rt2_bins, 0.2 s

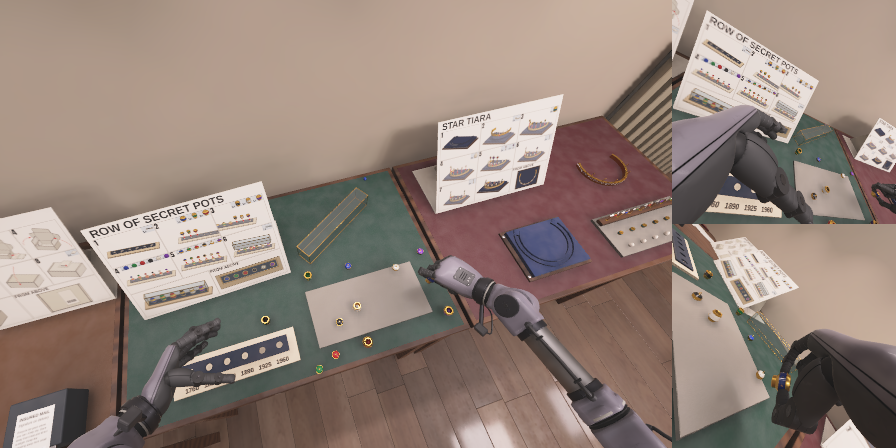R 425 -347 87, 46 11 -88, 66 61 43, 10, tips 15 29 108, 22 61 110, 5 45 62, -12 43 56, -28 40 50. L 369 170 237, 8 -90 -43, -95 -20 22, 96, tips 15 12 123, 26 -105 124, 5 -106 125, -16 -106 122, -40 -102 103. Base. Head -17 60. Camera 223 -20 877, 47 -15 -87, -30 -96 0

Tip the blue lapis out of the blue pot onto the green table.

0 107 126 120 90 112 158 255 128 128 128 128 128 128 128 128 128 128 128 128 128 128 128 128 128 128 128 128 128 0 128 128 128 128 128 128 128 128 128 128 128 128 128 128 128 128 128 128 128 128
